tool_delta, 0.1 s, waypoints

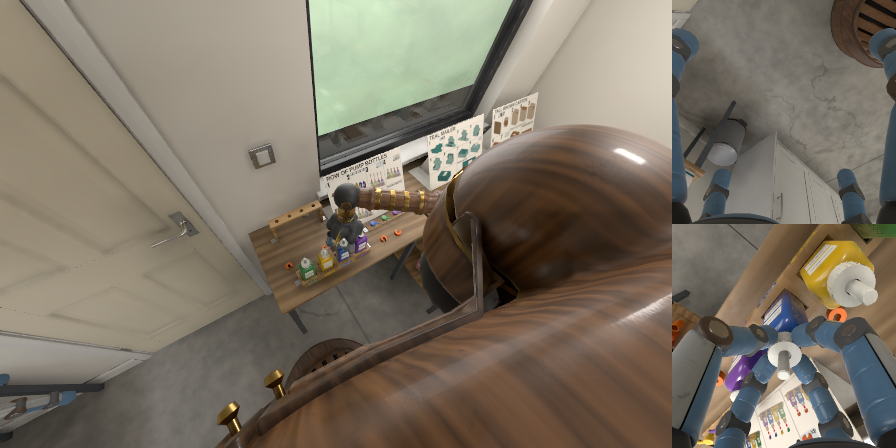R 32 789 451, -1 100 0, -41 0 91, 26, tips 0 -22 178, 23 0 178, 0 24 178, -23 0 178. L -612 545 -93, 0 100 0, 82 0 57, 195, tips 0 110 179, 110 0 179, 0 -110 179, -110 0 179. Base. Head -35 55. Camera 1738, 0 82 57, 100 0 0

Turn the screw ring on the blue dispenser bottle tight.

R501500500500500551486t500512494i483501491m499483491r518499489 L500499500 B499500500 E503500
